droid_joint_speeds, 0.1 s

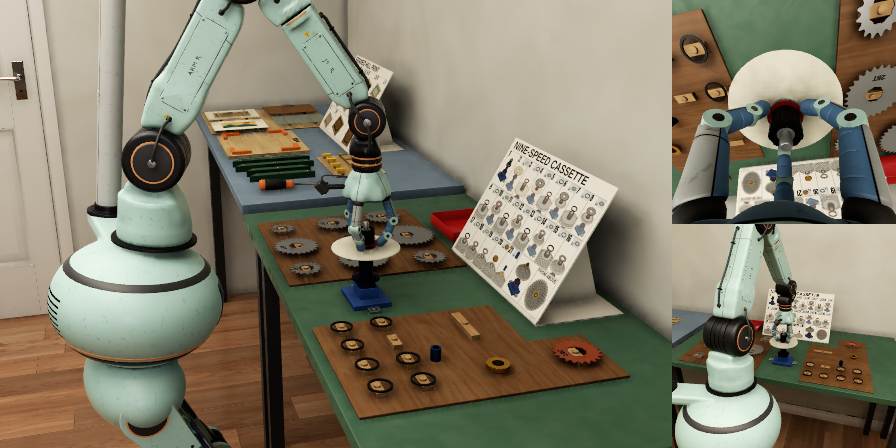R joints 22 16 123 5 34 -66, 354 -148 127, 0 1 -100, 77 64 0, 39, tips 0 -26 147, 25 15 147, -23 14 147. Torso joints 291. Base. Camera -362 -1550 718, 40 86 -33, 91 -42 -1

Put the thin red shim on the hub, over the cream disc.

[0.00, 0.00, 0.00, 0.00, 0.00, 0.00, 0.71, 0.000, -0.021, 0.002, 0.018, 0.015, 0.002, -0.020, 0.007, 0.000, 0.000, 0.000, 0.000, 0.00]
